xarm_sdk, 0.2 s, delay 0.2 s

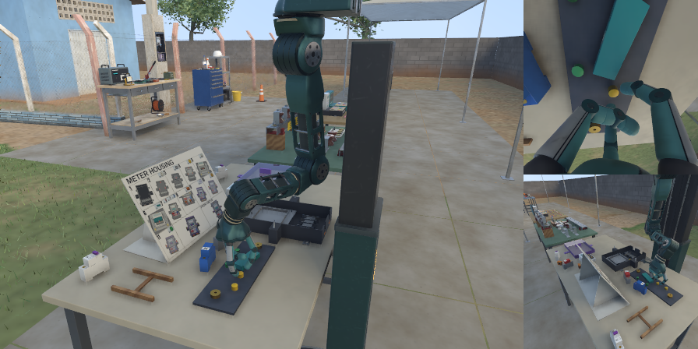R 199 154 38, -15 6 -99, -92 35 16, 37, tips 0 29 106, 22 13 152, -22 13 152. Base. Camera -185 959 646, 34 -88 -34, -93 -36 0
arm.set_servo_cartesian([198.9, 153.8, 37.6, 170.9, -0.1, -111.0])
arm.set_gripper_position(214)
arm.move_thumb(0.0, 29.3, 106.1)
arm.move_index(22.1, 12.8, 152.1)
arm.move_middle(-22.5, 13.0, 152.5)
base.move(0.0, 0.0, 0.0)

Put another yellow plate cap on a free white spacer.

arm.set_servo_cartesian([199.5, 154.2, 23.5, 170.9, 0.0, -111.0])
arm.set_gripper_position(213)
arm.move_thumb(0.0, 28.9, 105.5)
arm.move_index(22.1, 12.5, 152.2)
arm.move_middle(-22.5, 12.8, 152.5)
base.move(-0.1, 0.0, 0.0)
